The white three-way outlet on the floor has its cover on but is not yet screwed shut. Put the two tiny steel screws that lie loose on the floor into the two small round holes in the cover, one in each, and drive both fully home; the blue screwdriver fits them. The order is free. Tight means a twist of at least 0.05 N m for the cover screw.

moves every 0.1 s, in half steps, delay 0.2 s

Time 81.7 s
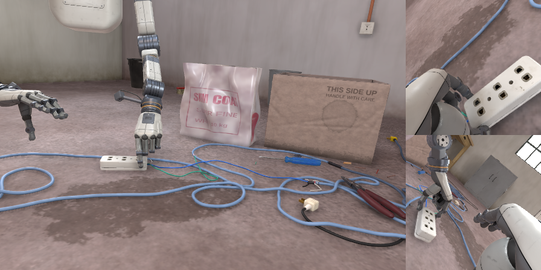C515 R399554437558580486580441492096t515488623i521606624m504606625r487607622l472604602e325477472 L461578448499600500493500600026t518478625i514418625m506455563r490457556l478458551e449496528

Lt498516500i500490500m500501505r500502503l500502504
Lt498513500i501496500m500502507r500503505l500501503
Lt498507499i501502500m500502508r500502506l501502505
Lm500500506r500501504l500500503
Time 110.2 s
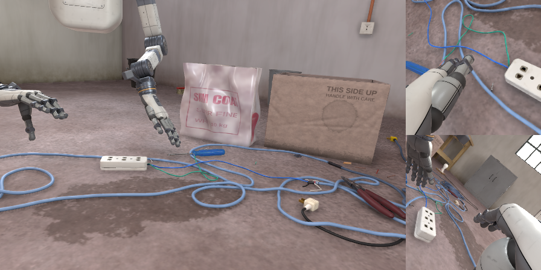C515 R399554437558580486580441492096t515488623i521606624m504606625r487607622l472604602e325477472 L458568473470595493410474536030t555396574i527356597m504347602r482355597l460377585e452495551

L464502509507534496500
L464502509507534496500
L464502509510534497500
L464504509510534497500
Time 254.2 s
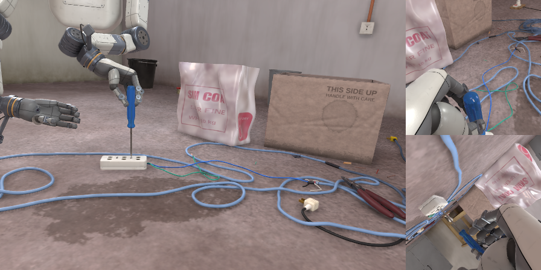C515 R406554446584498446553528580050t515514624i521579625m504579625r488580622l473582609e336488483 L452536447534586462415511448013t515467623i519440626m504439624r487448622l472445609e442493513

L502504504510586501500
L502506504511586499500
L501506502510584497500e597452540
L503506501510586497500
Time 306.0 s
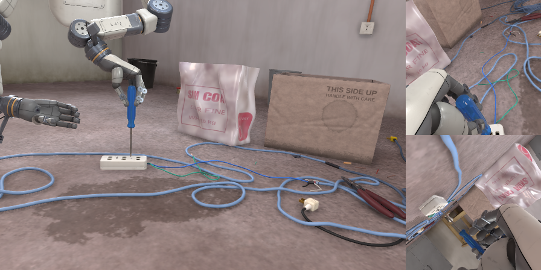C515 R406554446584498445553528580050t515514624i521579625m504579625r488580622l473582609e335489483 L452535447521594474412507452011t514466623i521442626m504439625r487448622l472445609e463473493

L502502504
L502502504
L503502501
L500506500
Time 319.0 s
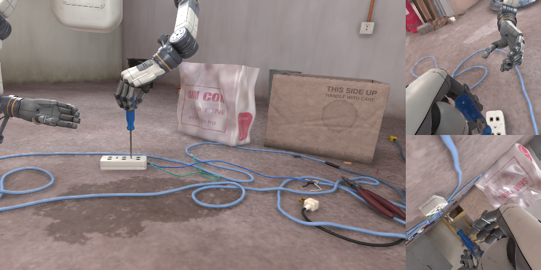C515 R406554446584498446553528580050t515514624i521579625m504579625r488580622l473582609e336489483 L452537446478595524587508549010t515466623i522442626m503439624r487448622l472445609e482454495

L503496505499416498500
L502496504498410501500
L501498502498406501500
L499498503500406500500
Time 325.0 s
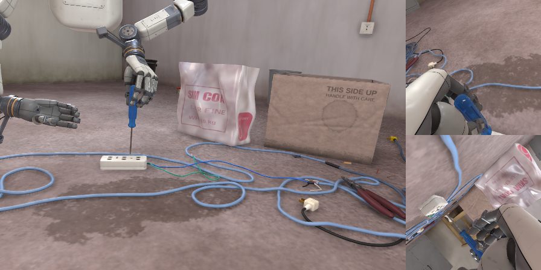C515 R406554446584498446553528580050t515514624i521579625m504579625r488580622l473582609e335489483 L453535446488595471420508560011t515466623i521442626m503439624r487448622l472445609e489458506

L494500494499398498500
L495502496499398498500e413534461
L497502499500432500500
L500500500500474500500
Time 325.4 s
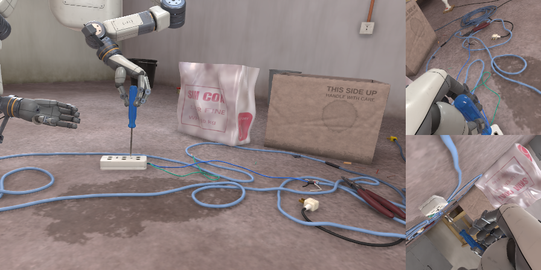C515 R406554446584498446553528580050t515514624i521579625m504579625r488580622l473582609e335489483 L453535446512595471401508487011t515466623i521442626m503439624r487448622l472445609e471470496

hold
hold
L499502498
L498504501
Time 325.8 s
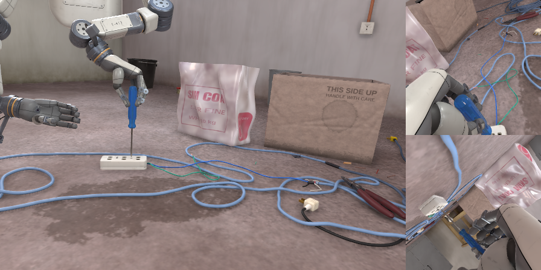C515 R406554446584498446553528580050t515514624i521579625m504579625r488580622l473582609e335489483 L453536446520595477410509457011t515466623i521442626m503439624r487448622l472445609e463472492

L498508501
L500510500500508500500
L504508500500544500500
L505506502500582500500
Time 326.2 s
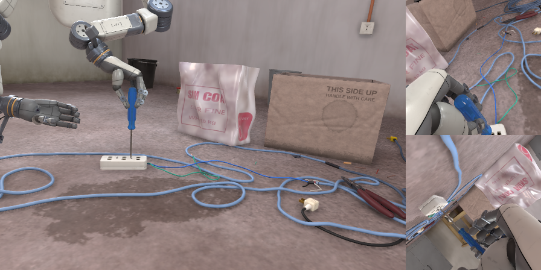C515 R406554446584498446553528580050t515514624i521579625m504579625r488580622l473582609e335489483 L453537446520595476410509458011t515466623i521442626m503439624r487448622l472445609e463472493

L505506502500600500500e584462536
L504506503501606502500
L504506503503606501500e582444546
L503506501502606499500
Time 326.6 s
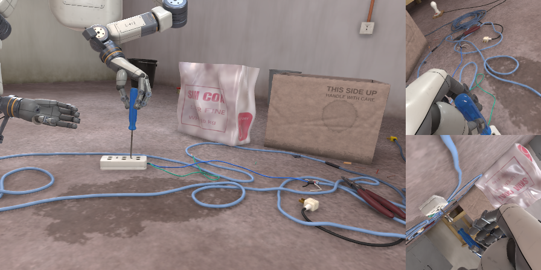C515 R405554446584498445553528580050t515514624i521579625m504579625r488580622l473582609e336489483 L454537445504595468402509515010t515466623i521442626m503439624r487448622l472445609e475468498

L502506499501604502500
L502506499501606502500e553442546
L502506499500604500500
L502506499500602500500
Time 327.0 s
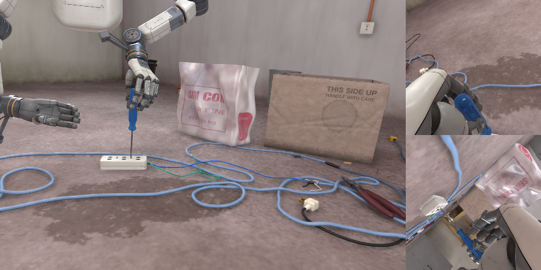C515 R406554446584497446553528580050t515514624i521579625m504579625r488580622l473582609e336489483 L453537445481595475440509580010t515466623i521442626m503439624r487448622l472445609e491456508

L499506498500598500500
L499506498500596500500
L498506501500598500500
L498506501500600500500
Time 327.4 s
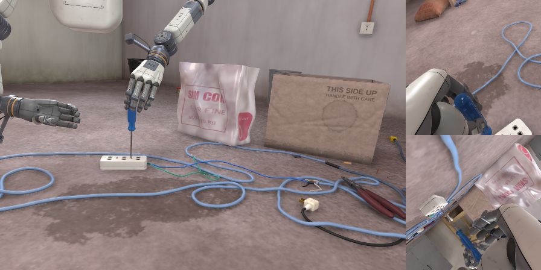C515 R406554446584497446553528580050t515514624i521579625m504579625r488580622l473582609e335489483 L453537444469595494510509599010t515466623i521442626m503439624r487448622l472445609e496448513

L498506501500594500500
L498506501500584500500
L496504500500578500500
L496496502500550500500
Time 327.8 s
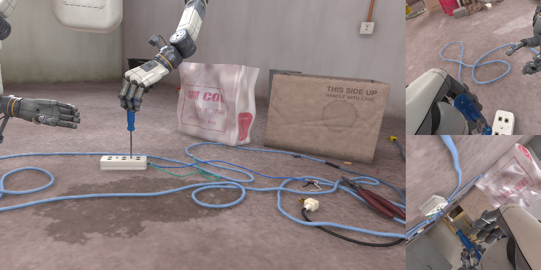C515 R406554446584498446553528580050t515514624i521579625m504579625r488580622l473582609e335489483 L453537444473595516572509569010t515466623i521442626m503439624r487448622l472445609e490452504

L497488504500516500500
L502486504499474498500
L503494505499438498500
L503496505497418499500
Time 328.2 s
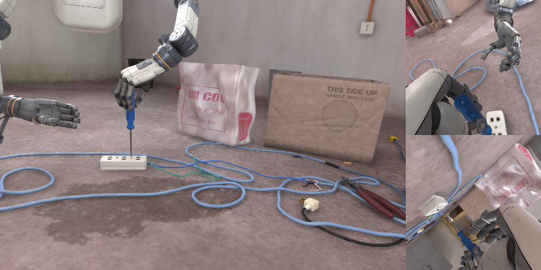C515 R406554446584498446553528580050t515514624i521579625m504579625r488580622l473582609e335489483 L452536445478595522587509548010t515466623i521442626m503439624r487448622l472445609e482454495

L503496505498410501500
L502496504498408501500
L498496501498408501500
L499498503498404501500e507492512
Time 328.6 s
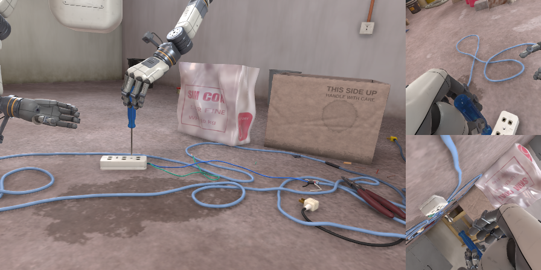C515 R406554446584498445553528580050t515514624i521579625m504579625r488580622l473582609e335489483 L453535446470595505543509590010t515466623i521442626m503439624r487448622l472445609e495448509

L502500504500404500500e500526516
L504504507504404498500
L504502507503402496500
L500500504501398497500
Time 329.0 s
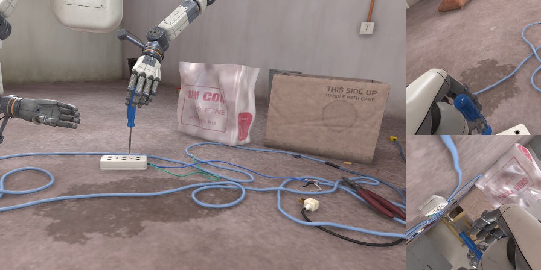C515 R406554446584498446553528580050t515514624i521579625m504579625r488580622l473582609e336489483 L453535446473595484474509596010t515466623i521442626m503439624r487448622l472445609e497447514

L498500501499398498500e442560445
L497500499499398498500
L496500497499398498500e419556444
L496502497499398498500
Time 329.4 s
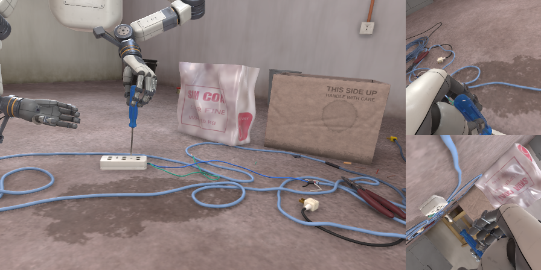C515 R406554446584498446553528580050t515514624i521579625m504579625r488580622l473582609e335489483 L453535446492595471414509551010t515466623i521442626m503439624r487448622l472445609e489459507

L498502496499398498500
L497502499502402499500e416532459
L497502499502436499500
hold
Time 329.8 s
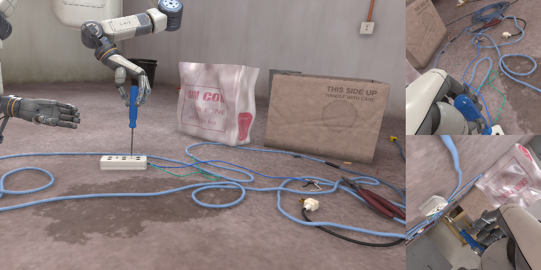C515 R406554446584498446553528580050t515514624i521579625m504579625r488580622l473582609e336488483 L454536447515595474403509477010t514466623i521442626m503439624r487448622l472445609e471471497

hold
hold
L498500496
L498502496
L498502496
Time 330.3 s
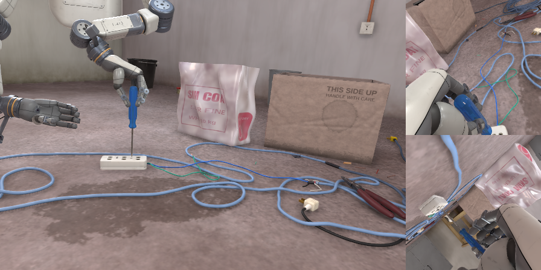C515 R406554446584498446553528580050t515514624i521579625m504579625r488580622l473582609e335489483 L453536447520595478409509459010t514466623i521442626m503439624r487448622l472445609e464473493

L499502498
L500508500
L500512500500506500500
L503508501500540500500
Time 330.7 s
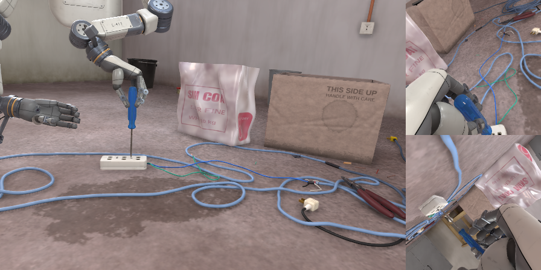C515 R406554446584498446553528580050t515514624i521579625m504579625r488580622l473582609e335489483 L453536446520595477409509460010t514466623i521442626m503439624r487448622l472445609e463473493

L505506502500578500500t501473488m502516492
L504506503500598500500e584464536
L503506501501602502500
L503508501503602501500
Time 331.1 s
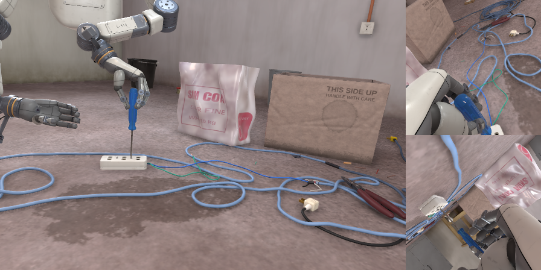C515 R406554446584498445553528580050t515514624i521579625m504579625r488580622l473582609e335489483 L454537446513595472401509487010t515466623i521442626m503439624r487448622l472445609e470472496

L501508502503602501500e574446548
L499508503501604502500e565440548
L499506503501602502500e553444546
L499506503500604500500
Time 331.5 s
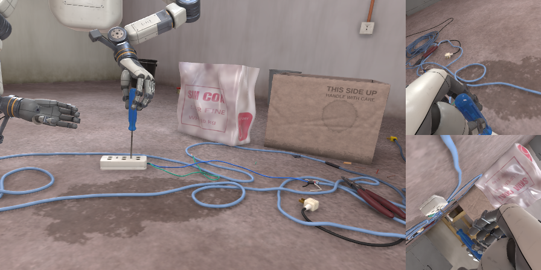C515 R406554446584497446553528580050t515514624i521579625m504579625r488580622l473582609e336489483 L453537445491595471419510558011t516466623i521442626m504439624r487448622l472445609e487461505

L500508500500604500500
L500508500501600502500
L499506503501596502500
L499506503500596500500
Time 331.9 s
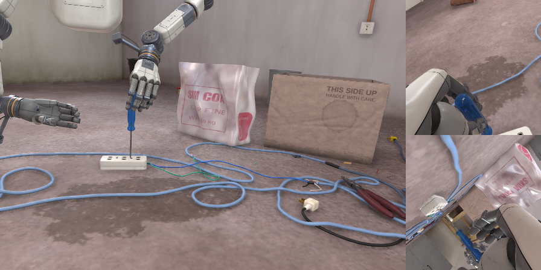C515 R406554446584497446553528580050t515514624i521579625m504579625r488580622l473582609e336488483 L453537444474595485481510598011t516466623i521442626m504439624r487448622l472445609e496450513

L499508503502600499500e474522462
L496508502502596499500e459532447
L497508504502594499500t498472488m501515493e442534432
L497506504500572500500e447526440
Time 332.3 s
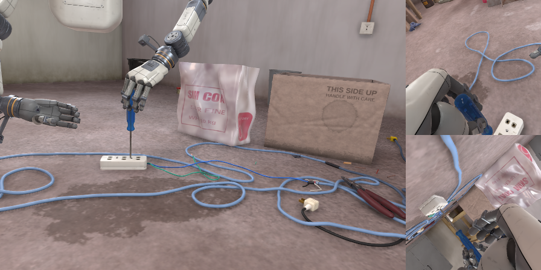C515 R406554446584498446553528580050t515514624i521579625m504579625r488580622l473582609e336489483 L452537444470595506549510586011t517466623i521442626m504439624r487448622l472445609e493450508

L498506505501534502500
hold
hold
hold
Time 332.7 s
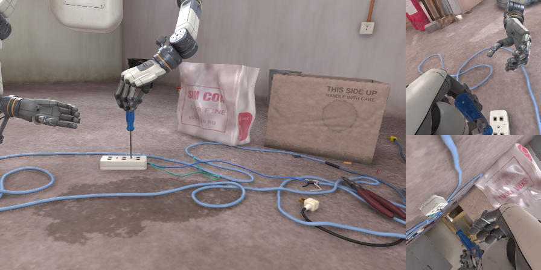C515 R406554446584497446553528580050t515514624i521579625m504579625r488580622l473582609e336489483 L452537445477595519584510554011t516466623i521442626m505439624r487448622l472445609e485454498

L499496503
L500486504500496500500
L500486504499464498500
L503494505499428498500i499515494
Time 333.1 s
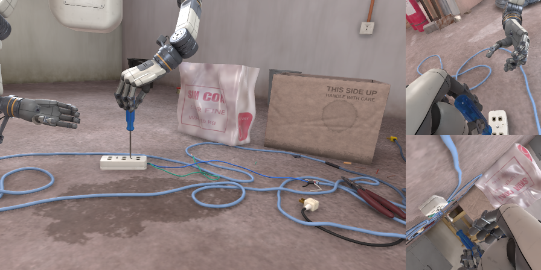C515 R406554446584498446553528580050t515514624i521579625m504579625r488580622l473582609e335489483 L452536445477595520584509554011t513466623i521443626m505438625r487448622l472445609e485454498

L503496505498412501500
L502496504498410501500t506471488i499513495
L499496503498408501500
L499496503498404501500t508471488e509492516
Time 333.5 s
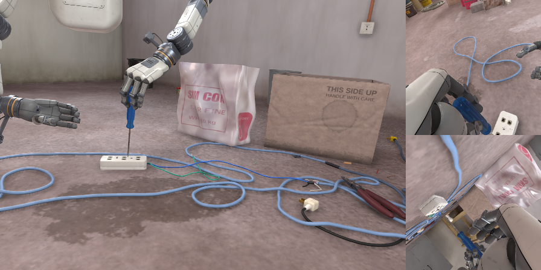C515 R406554446584498445553528580050t515514624i521579625m504579625r488580622l473582609e335489483 L452535446471595505546510588010t510466623i521444625m506438625r487448622l472445609e494449509

L502498504500402500500e500520512
L504504507504402498500
L502502504503402496500
L501500502501400497500t508471488m499517492
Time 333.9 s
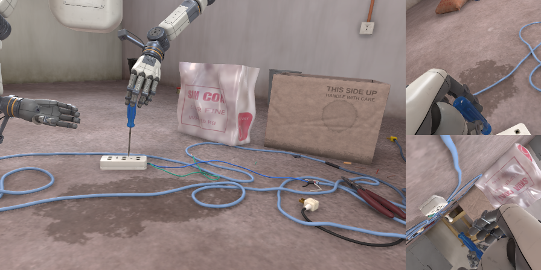C515 R406554446584497446553528580050t515514624i521579625m504579625r488580622l473582609e335489483 L452535446474595484475510596011t511467623i521444626m506438625r487448622l472445609e497447514

L500502500499394498500e440560444
L500502500499388498500
L499500498499388498500e412562439
L497502499501386497500
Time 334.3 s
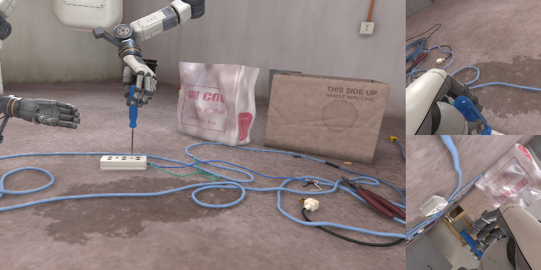C515 R405554446584498445553528580050t515514624i521579625m504579625r488580622l473582609e336489483 L453535446492595471415509552011t514467623i521443626m503439625r487448622l472445609e488459506

L495502496501386497500i499516493m502516491
L495502498500408500500e418528463
L496502502500452500500
hold
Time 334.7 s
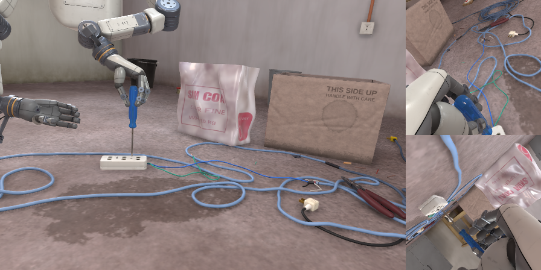C515 R406554446584498446553528580050t515514624i521579625m504579625r488580622l473582609e335489483 L453536446516596476404509472011t516467624i520442626m504440624r487448622l472445609e469471495

L502500499
hold
Lt502471487i500515494m501515492
hold
L497500499
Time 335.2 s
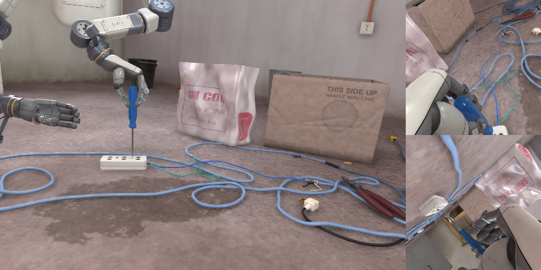C515 R406554446584498445553528580050t515514624i521579625m504579625r488580622l473582609e336489483 L453536447520596478409509460011t516467624i520442626m504440624r487448622l472445609e464472493

L493502499
L491502500
L496502502
L500506500
